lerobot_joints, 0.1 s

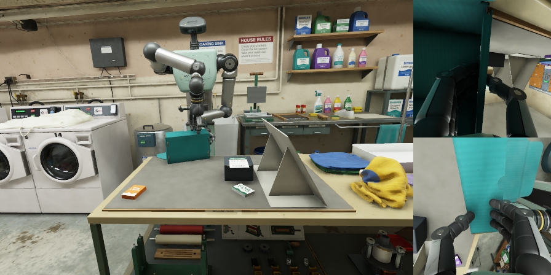R joints 98 -3 -116 77 -71 24 -30, 488 34 1003, -18 -5 -98, -93 -32 19, 28, tips 0 -23 144, 23 22 147, 0 22 147, -23 22 147. L joints -15 -1 -50 102 70 -11 -97, 462 87 918, 88 30 -36, -32 95 0, 5, tips 0 10 142, 23 -12 145, 0 -13 145, -23 -13 145. Torso joints 860. Base. Camera 1567 146 1222, -97 -6 -24, -5 100 -4
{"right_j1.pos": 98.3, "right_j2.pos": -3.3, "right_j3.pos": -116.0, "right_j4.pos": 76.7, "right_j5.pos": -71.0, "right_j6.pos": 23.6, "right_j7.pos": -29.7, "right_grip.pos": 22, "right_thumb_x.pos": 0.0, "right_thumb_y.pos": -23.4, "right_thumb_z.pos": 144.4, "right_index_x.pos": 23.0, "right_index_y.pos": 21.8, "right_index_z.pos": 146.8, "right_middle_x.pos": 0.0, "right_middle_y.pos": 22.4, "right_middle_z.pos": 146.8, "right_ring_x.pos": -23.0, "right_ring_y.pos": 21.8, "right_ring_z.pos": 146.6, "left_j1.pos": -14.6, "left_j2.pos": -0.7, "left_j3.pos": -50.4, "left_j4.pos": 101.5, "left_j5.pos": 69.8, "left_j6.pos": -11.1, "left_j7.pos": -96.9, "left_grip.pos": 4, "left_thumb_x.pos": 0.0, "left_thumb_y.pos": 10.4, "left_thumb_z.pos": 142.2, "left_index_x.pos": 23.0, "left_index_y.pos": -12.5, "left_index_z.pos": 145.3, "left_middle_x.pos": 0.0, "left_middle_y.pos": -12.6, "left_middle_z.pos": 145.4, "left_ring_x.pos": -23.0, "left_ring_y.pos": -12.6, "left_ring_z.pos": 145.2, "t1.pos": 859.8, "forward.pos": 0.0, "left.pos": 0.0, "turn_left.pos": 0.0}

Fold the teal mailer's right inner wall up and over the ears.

{"right_j1.pos": 97.4, "right_j2.pos": -3.9, "right_j3.pos": -116.9, "right_j4.pos": 75.2, "right_j5.pos": -70.8, "right_j6.pos": 24.4, "right_j7.pos": -30.7, "right_grip.pos": 35, "right_thumb_x.pos": 0.0, "right_thumb_y.pos": -39.7, "right_thumb_z.pos": 147.5, "right_index_x.pos": 23.0, "right_index_y.pos": 22.7, "right_index_z.pos": 147.0, "right_middle_x.pos": 0.0, "right_middle_y.pos": 22.3, "right_middle_z.pos": 146.9, "right_ring_x.pos": -23.0, "right_ring_y.pos": 22.2, "right_ring_z.pos": 146.9, "left_j1.pos": -14.2, "left_j2.pos": -2.9, "left_j3.pos": -50.7, "left_j4.pos": 99.9, "left_j5.pos": 71.0, "left_j6.pos": -10.2, "left_j7.pos": -97.5, "left_grip.pos": 5, "left_thumb_x.pos": 0.0, "left_thumb_y.pos": 9.9, "left_thumb_z.pos": 140.9, "left_index_x.pos": 23.0, "left_index_y.pos": -13.5, "left_index_z.pos": 145.2, "left_middle_x.pos": 0.0, "left_middle_y.pos": -13.6, "left_middle_z.pos": 145.2, "left_ring_x.pos": -23.0, "left_ring_y.pos": -13.6, "left_ring_z.pos": 145.2, "t1.pos": 859.0, "forward.pos": -0.1, "left.pos": -0.2, "turn_left.pos": 0.0}
